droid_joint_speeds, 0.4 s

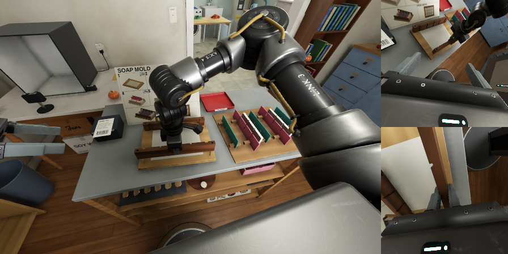R joints 109 7 -107 115 -69 10 116, 429 -50 102, 1 0 -100, -99 16 -1, 18. L joints 81 70 -40 138 -65 27 -54, 397 226 311, 23 -74 -63, -82 -50 29, 110. Torso joints 725. Base. Camera 127 -23 560, 65 -19 -74, -28 -96 0

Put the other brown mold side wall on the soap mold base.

[-0.04, 0.00, -0.02, -0.01, 0.01, -0.04, -0.01, 1.00, 0.00, -0.01, 0.00, 0.00, 0.00, 0.00, 0.00, 0.00, 0.000, 0.000, 0.000, 0.000]
